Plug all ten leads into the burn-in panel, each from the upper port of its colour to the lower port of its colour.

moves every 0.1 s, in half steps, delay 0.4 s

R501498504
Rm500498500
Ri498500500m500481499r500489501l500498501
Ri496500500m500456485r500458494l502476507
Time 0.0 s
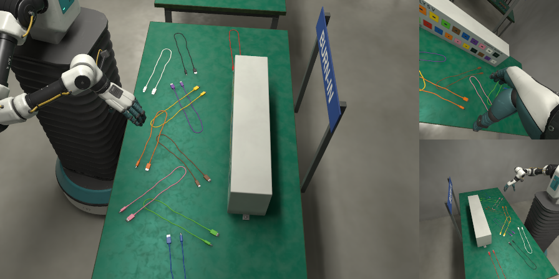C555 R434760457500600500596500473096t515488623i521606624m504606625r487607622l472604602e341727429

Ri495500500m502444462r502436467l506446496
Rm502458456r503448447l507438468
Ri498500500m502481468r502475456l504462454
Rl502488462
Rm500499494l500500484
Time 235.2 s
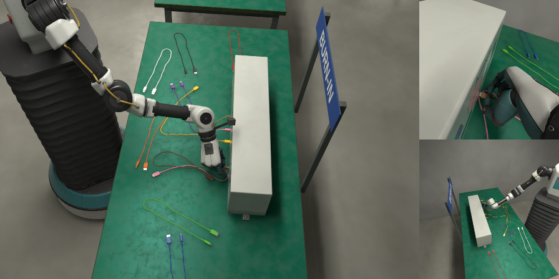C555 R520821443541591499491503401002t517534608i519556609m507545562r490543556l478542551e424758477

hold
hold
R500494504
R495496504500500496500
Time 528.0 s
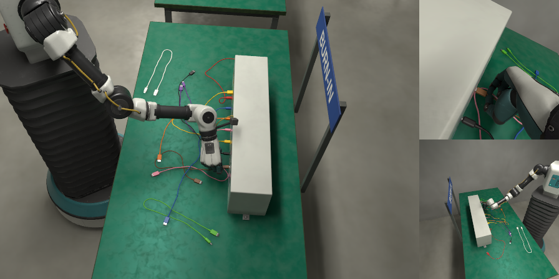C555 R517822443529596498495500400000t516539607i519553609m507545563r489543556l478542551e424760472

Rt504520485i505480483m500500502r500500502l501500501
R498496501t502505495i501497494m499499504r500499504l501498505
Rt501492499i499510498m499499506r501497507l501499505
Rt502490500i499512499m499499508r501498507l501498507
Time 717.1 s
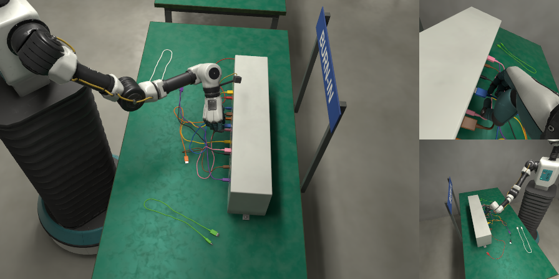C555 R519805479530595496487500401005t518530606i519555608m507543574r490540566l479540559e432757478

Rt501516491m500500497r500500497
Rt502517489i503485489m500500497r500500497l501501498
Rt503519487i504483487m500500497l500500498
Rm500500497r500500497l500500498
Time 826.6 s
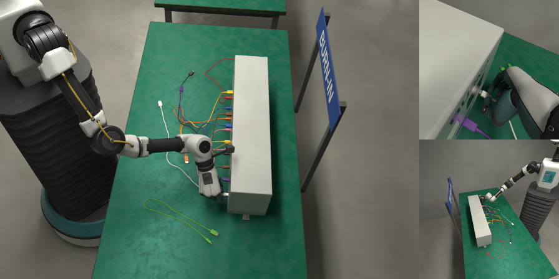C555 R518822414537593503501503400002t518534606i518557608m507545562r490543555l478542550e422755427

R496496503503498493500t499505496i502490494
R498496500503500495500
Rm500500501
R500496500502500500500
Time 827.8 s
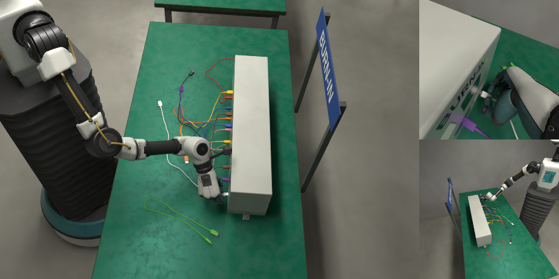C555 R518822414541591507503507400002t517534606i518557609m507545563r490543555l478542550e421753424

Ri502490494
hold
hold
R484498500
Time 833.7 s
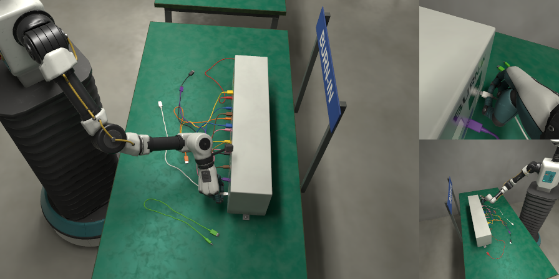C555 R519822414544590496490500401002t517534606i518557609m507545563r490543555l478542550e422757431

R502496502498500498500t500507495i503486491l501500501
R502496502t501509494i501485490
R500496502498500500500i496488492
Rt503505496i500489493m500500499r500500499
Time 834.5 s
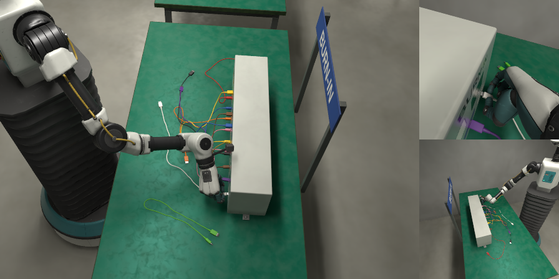C555 R519822414544589495489500401002t515534606i519557609m507545563r490543556l478542551e423757432

R462502502501502504500i502492495
R455506499501504508500
R455510497502508512500
R455512495502510516500t499502498i500493496
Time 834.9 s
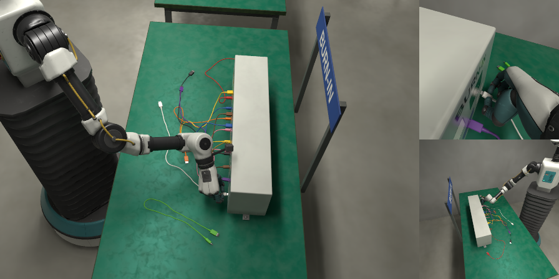C555 R518822414544590495489500401002t518534606i519556608m507545562r490543556l478542551e423757432

R459516494502510516500
R463522494502508516500
R473526496502506512500
R490526500
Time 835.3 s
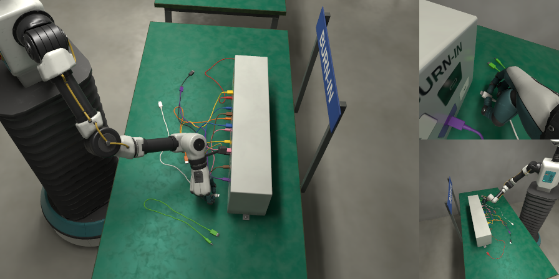C555 R510824413539592494486500401003t518533606i519556608m507545563r490543556l478542551e418757427

R500526502500502502500
R502522502
R498514502
Rt500503497i502492496
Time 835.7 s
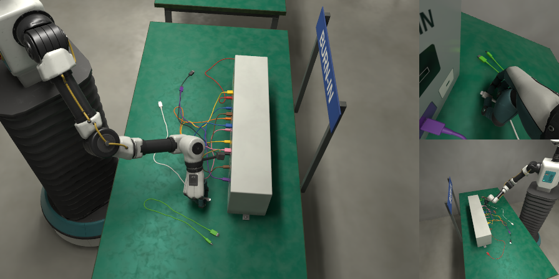C555 R503829412530595494480500402003t517533607i519556608m507545563r490543556l478542551e417757427

R498506502t500505497i502491495
Rt500506496i502490494
Rt499507496i501489494
Rt499509494i502487492
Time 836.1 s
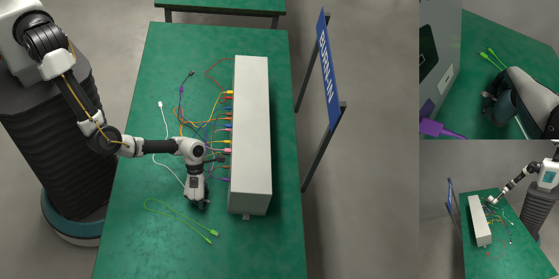C555 R503833412529595494480500402003t518533606i518556608m507545563r490543556l478542551e418759431

R498502502i503487493
R498500500t500507496i502490495
R498498500t500502499i501496499
Rt500499500i500501500
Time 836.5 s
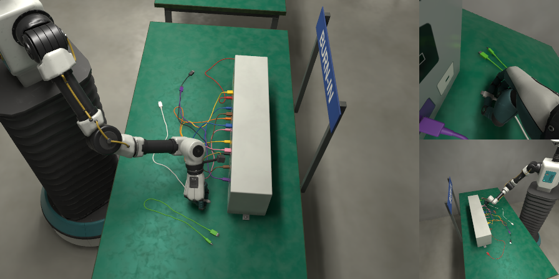C555 R503833412530595494480500402003t518533606i518557608m507545563r490543556l478542551e419760432

Rt500496501i499503500
Rt500495501i499505500
Ri499504500
R498498502t500497500
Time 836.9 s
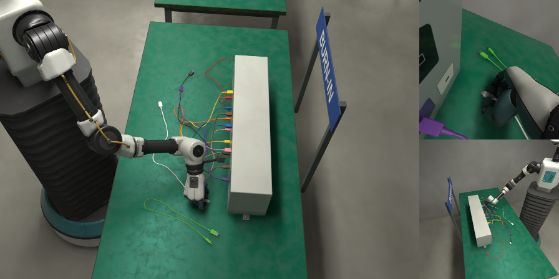C555 R503833412529595494480500402003t518534606i519557608m507545563r490543556l478542551e418759431

hold
Rt499498500i500501500
R494498503t499498500
R492498503
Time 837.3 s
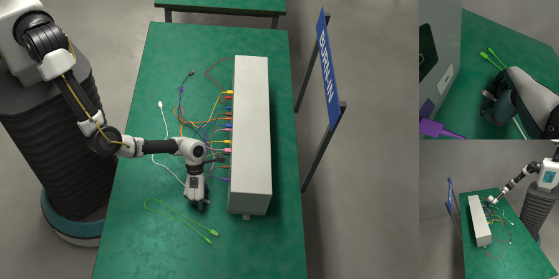C555 R503833412529595494480500402008t518530606i518561608m507545563r490543556l478542551e418759431

R492500503i499501501
R496502503
Rt499500500i500501500m499498511r500497510l501497509
Rt500504499i501497498m499498509r500498508l501497507
Rt500508498i501494497m500499504r500499504l500499503
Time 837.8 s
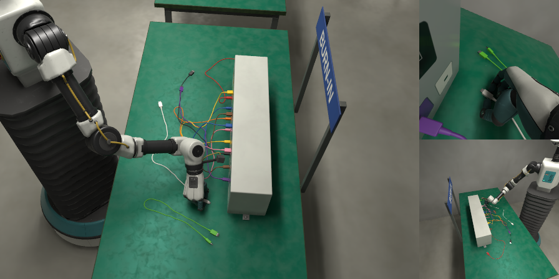C555 R503833412529595494480500402010t518528605i518561607m507545563r490543556l478542551e418759431

R496502501t500510497i501492496m500500497r500500497l500500498
Rt499499502i499504502m500500502r500500502l500500502
Ri499507503m500499504r500499503l500500502
R498500500i499503503m500501505r500500505l500500503
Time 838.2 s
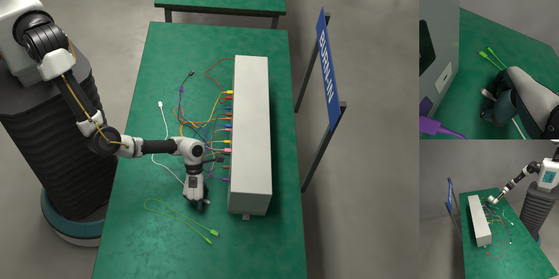C555 R503833412529595494480500402009t518529605i518561607m506543571r490540563l479539557e418760431

Rt500504500i501495500m500501501r500500501l501500500
Rt501509497i502490496m500500497r500500498l501501498
Rt501512495i502488494
Rm500500497r500500497l500500497
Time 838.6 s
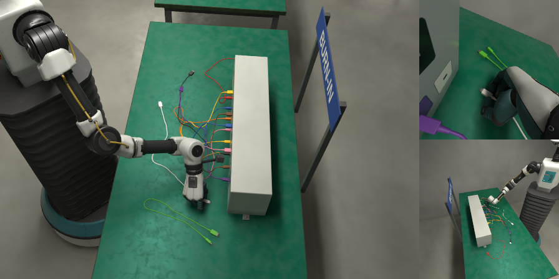C555 R502833412529595494480500402004t518532605i518560606m506543572r490540564l479539558e418760431

R498502500t501511495i502489495m500500497r500500497l500500498
Rm500500497l500500498
Rm500500497r500500497l500501498
Rt501511495i501489494m500500497l500501498
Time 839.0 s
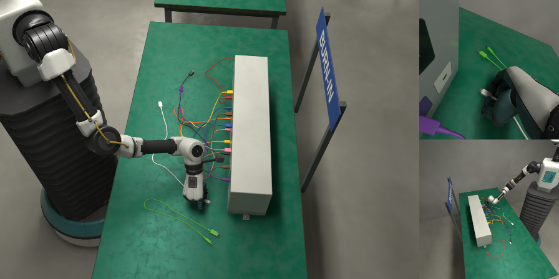C555 R502833412529595494480500402002t518534605i519558606m506543571r490540563l479540557e418760431

Rm500500497r500501497l500501498
R498498500t501515492i501485491m500501497l500501498
R498490500t502518490i502483489l500501498
R498478500t502519489i502481488r499501499
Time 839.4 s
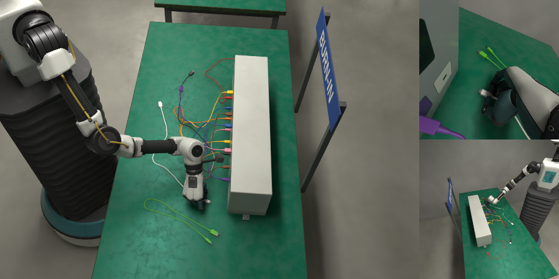C555 R502833412529595494480500402001t518535605i520558607m506543567r491540560l479540554e418760431

R500466502t503517491i503483490m500501499r499501499
R503458506500496500500t502513494i503487493m500501498r499501498l500500499
R512454510500486500500t501509495i502491494
R518456513500478502500r500501499
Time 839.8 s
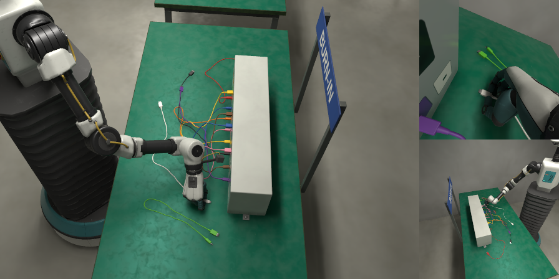C555 R502833412529596494480500402001t518535606i519558608m506544564r491541557l478542552e417759430

R518468513500478502500t501510495r500502500
R514480510500484502500
hold
R501494504
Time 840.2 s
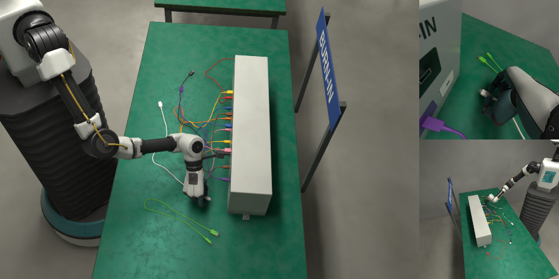C555 R503827413529595495482500402002t518534606i518557608m506545562r490542556l478542551e417756425

hold
hold
R512498500499500494500
R524498500500500488500
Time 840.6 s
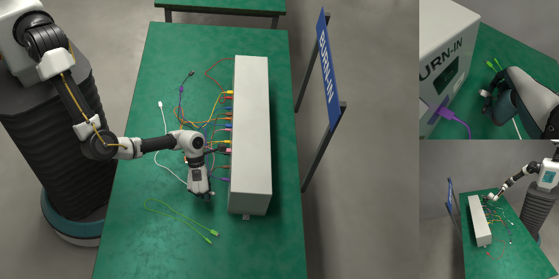C555 R506822415528596499495500400002t518534606i519557608m506545562r490544556l478542550e418753422

R531498501500500486500
R531498501500498486500
R531498501500498486500
R529498502502500486500
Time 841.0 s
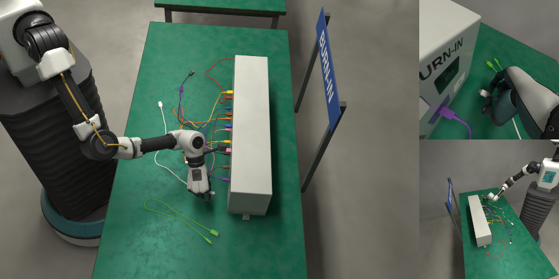C555 R507822415530596498495500400002t518534606i519557608m506545562r490544556l478542550e418754422

R520498501500500490500
R514498500
hold
hold
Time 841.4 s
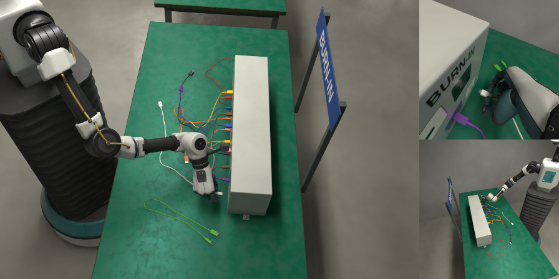C555 R514822415539592499496501400002t518534606i519557608m506545562r490544556l478542550e419755426

hold
hold
hold
R500496502
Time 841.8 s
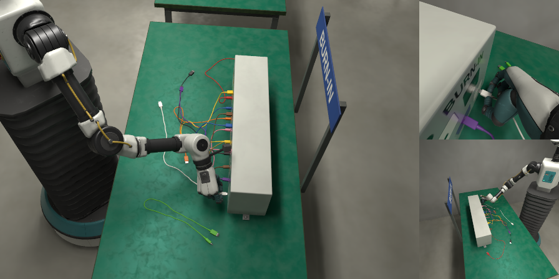C555 R518822415543590499496501400002t518534606i520557608m506545562r490544556l478542550e421756428

hold
R502496502504498499500
R502496500508498499500
R502494502500500500500
R503494504490504502500t503511494i501490494m500500501
R503496504494502501500t503513493i501488493
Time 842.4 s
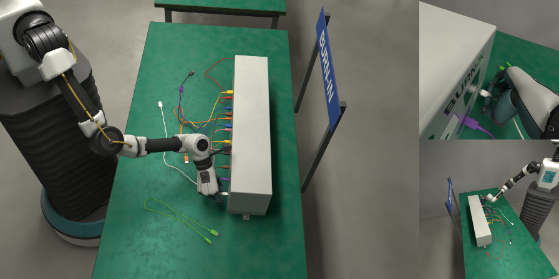C555 R518822415543590499496501400002t518534606i520557608m506545562r490544556l478542550e421756428

R502496502504500499500t503515492i502486492
R502496500506498499500t503517490i504485490
Rt503519489i504483489
Rt503521487i504481487
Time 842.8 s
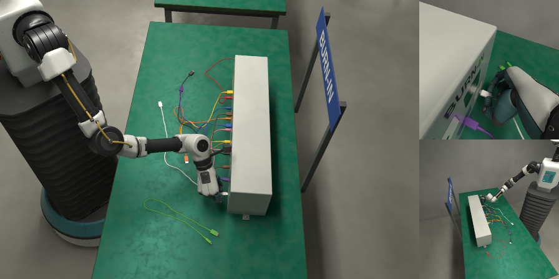C555 R518822414543590499496501400002t517534606i519557608m506545562r490544556l478542550e421756429

hold
hold
R498496502502500500500
R496496503506500499500
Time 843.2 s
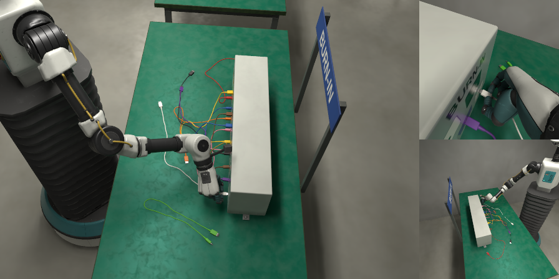C555 R518822415543590501496503400002t518534606i518557608m506545563r490544556l478542550e421756428

R496498501506500499500
R496498501506500499500t502517490i503484489
Rt502512493i502488492m500501499r500500499
R500496502t501509495i501491494m500500499
